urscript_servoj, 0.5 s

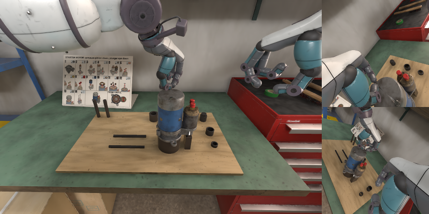R joints 2 109 61 127 106 -66 24, 569 -240 298, 0 0 -100, 85 53 0, 12, tips 24 36 134, 26 81 136, 9 54 93. L joints 147 37 -92 112 83 -69 49, 701 -20 243, 1 1 -100, -87 50 0, 0, tips 24 -44 133, 27 -69 136, 9 -54 91. Torso joints 324. Base. Camera 257 2 436, 86 2 -52, 2 -100 0
servoj([0.0349, 1.9093, 1.0697, 2.2148, 1.8436, -1.1590, 0.4170]) # right
rq_move(230) # right
set_thumb([0.024, 0.036, 0.134]) # right
set_index([0.026, 0.081, 0.136]) # right
set_middle([0.009, 0.054, 0.093]) # right
servoj([2.5582, 0.6439, -1.6065, 1.9477, 1.4543, -1.2034, 0.8560]) # left
rq_move(255) # left
set_thumb([0.024, -0.044, 0.133]) # left
set_index([0.027, -0.069, 0.136]) # left
set_middle([0.009, -0.054, 0.091]) # left
set_torso([0.324])
set_base([0.000, 0.000, 0.0000])

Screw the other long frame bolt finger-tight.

rq_move(229) # right
set_thumb([0.024, 0.035, 0.133]) # right
servoj([2.3712, 0.6370, -1.4276, 1.7398, 1.9245, -1.1777, -0.2365]) # left
set_thumb([0.025, -0.051, 0.130]) # left
set_index([0.029, -0.062, 0.132]) # left
set_middle([0.009, -0.054, 0.083]) # left
set_base([0.000, 0.000, 0.0002])
